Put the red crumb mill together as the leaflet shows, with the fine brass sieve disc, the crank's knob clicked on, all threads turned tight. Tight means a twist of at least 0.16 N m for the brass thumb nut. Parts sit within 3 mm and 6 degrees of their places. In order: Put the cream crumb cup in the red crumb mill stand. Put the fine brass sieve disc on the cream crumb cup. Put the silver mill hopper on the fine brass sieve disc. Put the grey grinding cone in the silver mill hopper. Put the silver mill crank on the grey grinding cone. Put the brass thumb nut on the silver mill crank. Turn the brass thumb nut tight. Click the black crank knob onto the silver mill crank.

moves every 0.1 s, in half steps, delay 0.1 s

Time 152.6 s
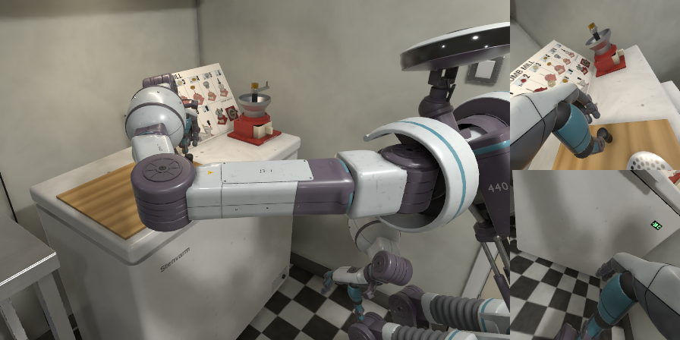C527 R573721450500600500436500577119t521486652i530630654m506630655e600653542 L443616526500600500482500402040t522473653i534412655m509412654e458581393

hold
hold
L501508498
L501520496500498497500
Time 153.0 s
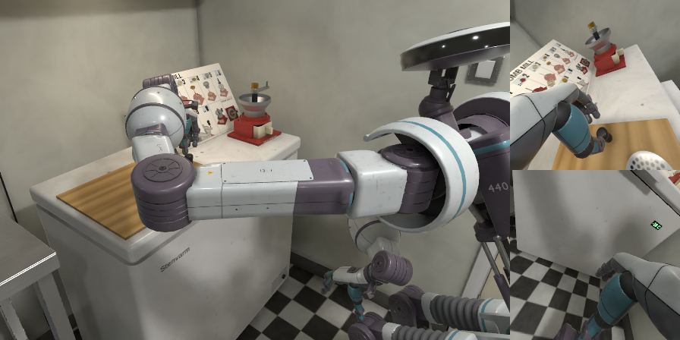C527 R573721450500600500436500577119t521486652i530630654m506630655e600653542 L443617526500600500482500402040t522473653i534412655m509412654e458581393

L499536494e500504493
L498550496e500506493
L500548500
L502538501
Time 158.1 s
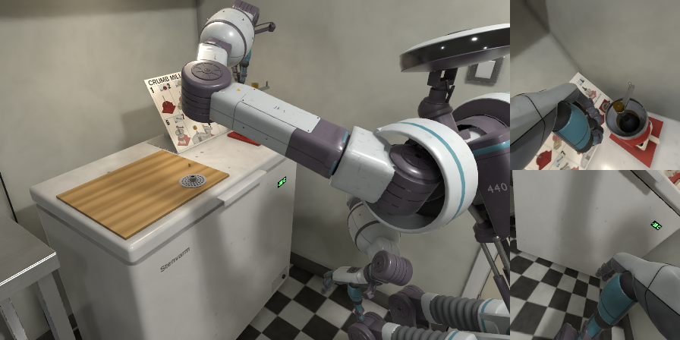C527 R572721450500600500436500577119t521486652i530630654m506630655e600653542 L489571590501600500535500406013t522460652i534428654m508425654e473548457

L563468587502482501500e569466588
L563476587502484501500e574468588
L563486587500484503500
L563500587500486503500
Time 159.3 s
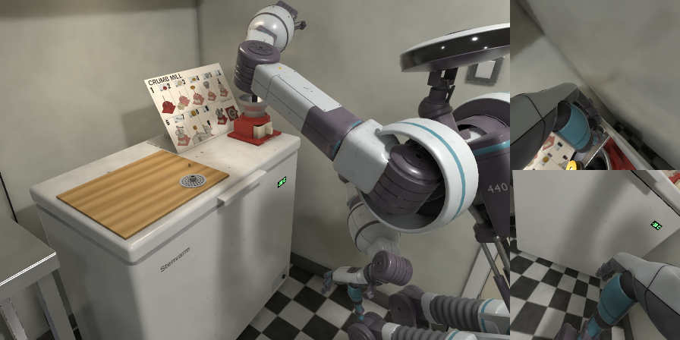C527 R572721450500600500436500577119t521486652i530630654m506630655e600653542 L514574625500600500557500418013t521460653i534428654m509425654e501543493

hold
Li498509497m499511496
hold
L498498499
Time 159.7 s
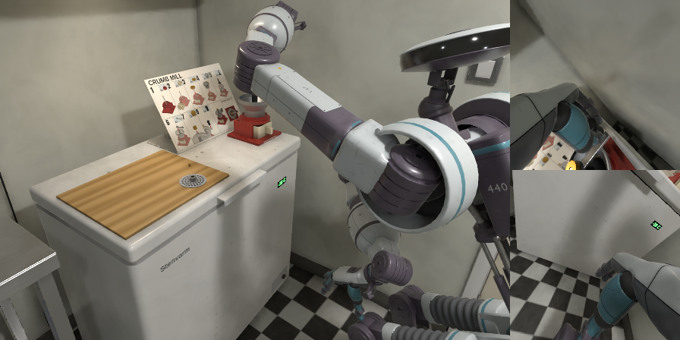C527 R573721450500600500436500577119t521486652i530630654m506630655e600653542 L514575625500600500557500418014t521460652i534428654m509425654e501544493

hold
hold
hold
L501508498
L501514498
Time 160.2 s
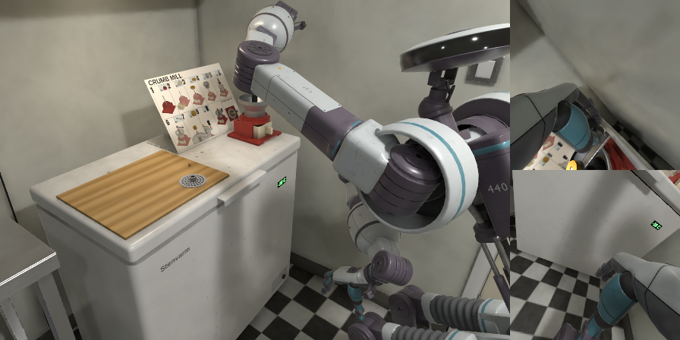C527 R573721450500600500436500577119t521486652i530630654m506630655e600653542 L514574625500600500557500418014t521460652i534428654m509425655e501543493

L500518497
L498516499
L498518499
L500522500
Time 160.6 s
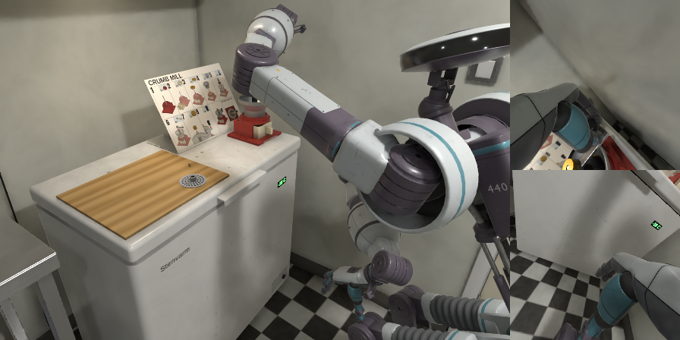C527 R572721450500600500436500577119t521486652i530630654m506630655e600653542 L514578624500600500557500418014t521460652i534428654m509425655e500545493

L500524500
L500524500
L500520497
L500516497
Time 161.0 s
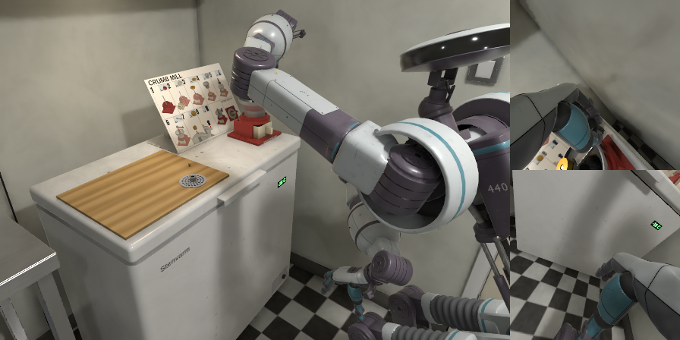C527 R573721450500600500436500577119t521486652i530630654m506630655e600653542 L514582624500600500557500418013t521460652i534428654m509425655e498548493

L498520499t501479493i497511496m499512494
L497524500t502476492i497513495m499514493
Lt502474491i497514495m499515494
Lt503473490m500514494
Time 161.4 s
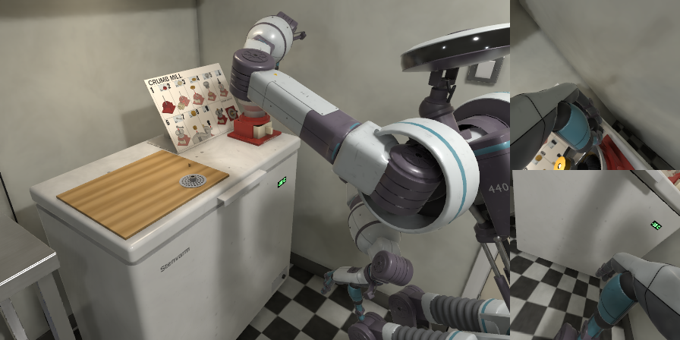C527 R573721450500600500436500577119t521486652i530630654m506630654e600653542 L514583624499600501557501418013t521460652i534428654m508425654e498549492

hold
hold
L497514500e500496497
L497506500
L497496500
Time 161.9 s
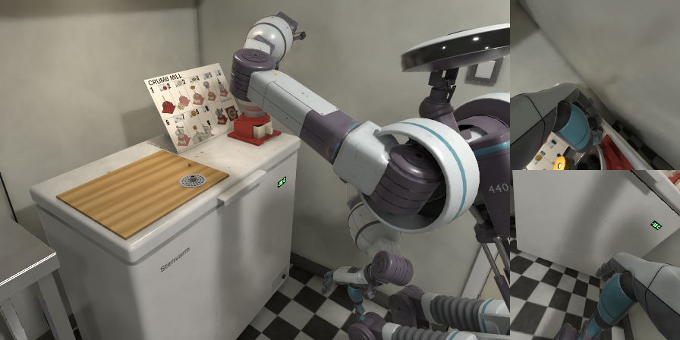C527 R573721450500600500436500577119t521486652i530630654m506630655e600653542 L514583624500600501557501418013t522459652i535428655m509425654e498548492

L497486500
L497480500
L500478500
L503486500
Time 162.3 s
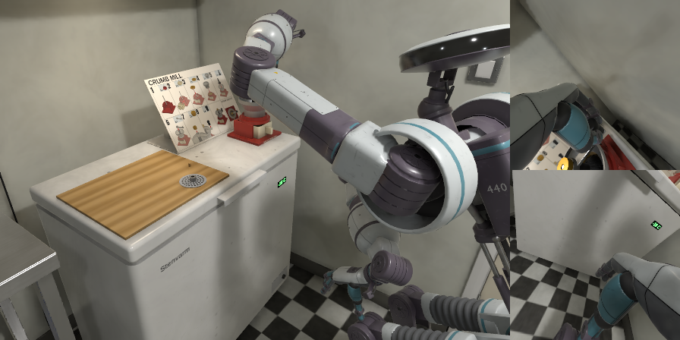C527 R572721450500600500436500577119t521486652i530630654m506630654e600653542 L513581624500600500557500418013t522459652i535428654m509425654e499547492

hold
hold
L503500500
L503508500500502500500
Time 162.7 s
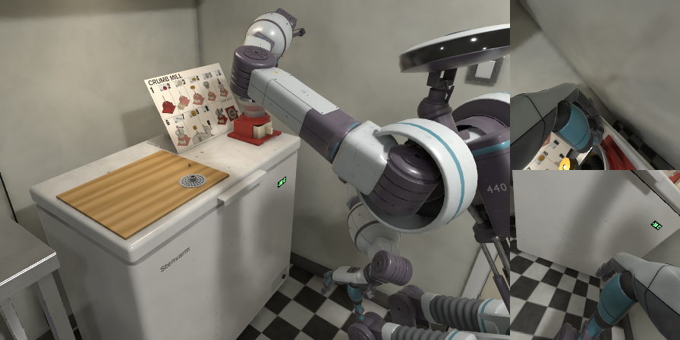C527 R572721450500600500436500577119t521486652i530630654m506630655e600653542 L513580624500600500557500418013t522460652i534428654m509425654e499546492

L504508498500504500500
L505506496500508500500t503475491i497512495m499513494
L506502495500510500500t502481494i498509497m499510496
L506502495498508499500
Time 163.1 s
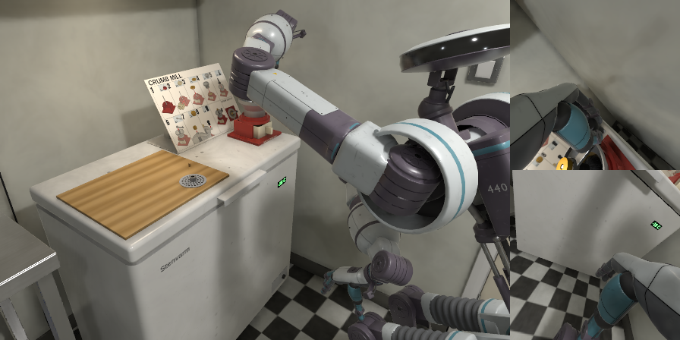C527 R573721450500600500436500577119t521486652i530630654m506630655e600653542 L514582624500600501555501416013t522460652i534428654m509425654e498548492

L505500496498508499500
L505500496500508500500
L504500495500508500500
L504498495500506500500
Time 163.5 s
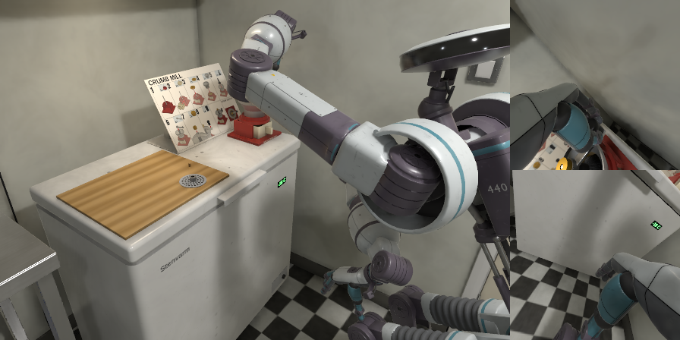C527 R573721450500600500436500577119t521486652i530630654m506630655e600653542 L516582623500600500549500413013t522460652i535428655m508425654e496548491

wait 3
Lt501490497i499505498m500505498
L500498500t500499500i500501500m500501500
Lt500501500i500499500m500499500
L500496500
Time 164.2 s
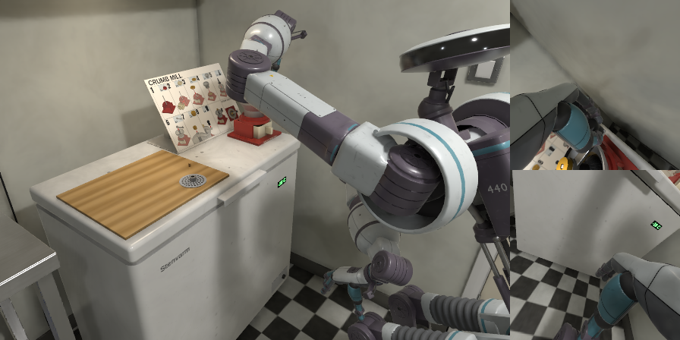C527 R573721450500600500436500577119t521486652i530630654m506630655e600653542 L516582622500600500547500412016t522461653i535427655m509424655e495549490

L500496500t500500499i500499500m500499500
L500494500t500500499i500499500m500499500
L500486500t500504500i500494500m500495500e506486502
L500472500t500509500i500487499m500491499
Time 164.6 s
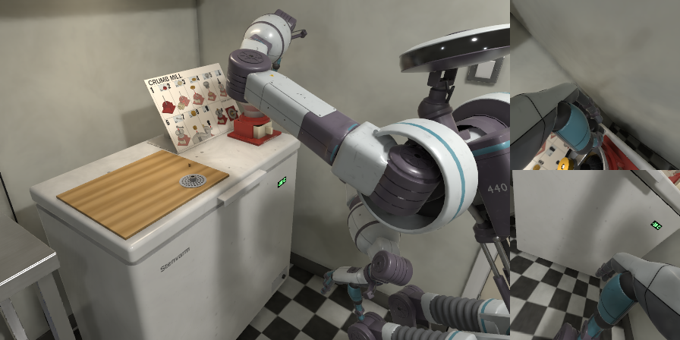C527 R572721450500600500436500577119t521486652i530630654m506630655e600653542 L516581623500600500547500412019t522463652i535425655m508422655e496548490

L501450498t500514500i499485499m500487499
L500434497t500513501i498486500m500487500
L495424486t500511501i499490501m500490501e512462494
L490428470t500508500i500492500m500493500e498460479
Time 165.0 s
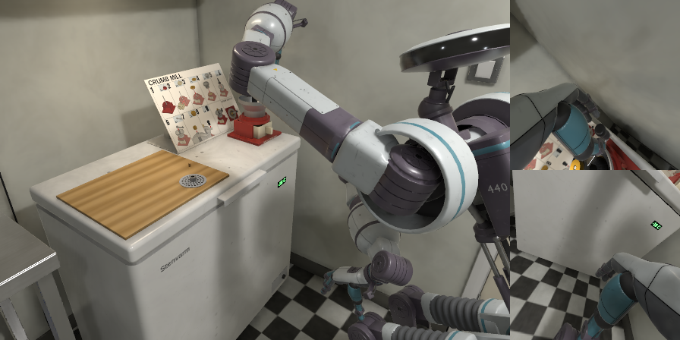C527 R573721450500600500436500577119t521486652i530630654m506630655e600653542 L516569622500600500547500412050t521478653i534408654m509407654e498544490

L481444446t500504500
L470464423t500501500i500498500
L465478409
L463484405e440494420
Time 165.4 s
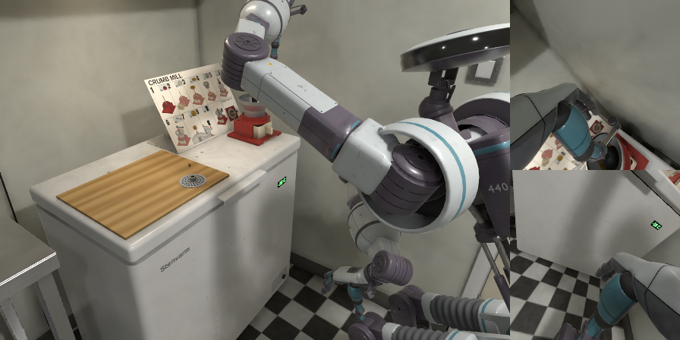C527 R573721450500600500436500577119t521486652i530630654m506630655e600653542 L512559609499600501547501412061t521483653i534402654m509402654e493538482

L466486405e445492417
L469488405
L468490409
L469490417
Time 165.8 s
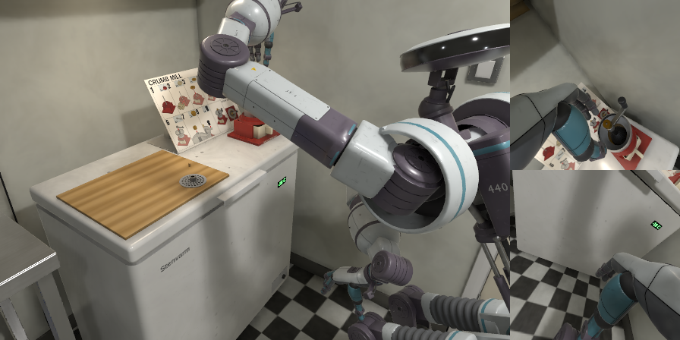C527 R573721450500600500436500577119t521486652i530630654m506630655e600653542 L505556589499600501547501412060t521483653i534402655m509402654e481537464

L478492439
L486496462
L495500484e496492485
Le500492493
